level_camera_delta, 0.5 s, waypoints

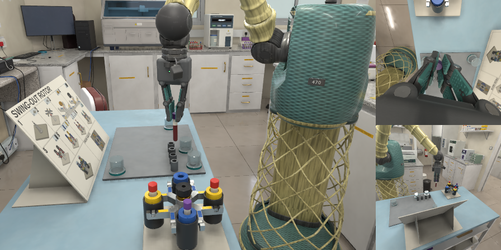R -33 249 718, 0 100 1, -98 0 18, 11. Camera 475, 0 37 93, 100 -1 0

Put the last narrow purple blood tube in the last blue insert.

R520513356499500500489
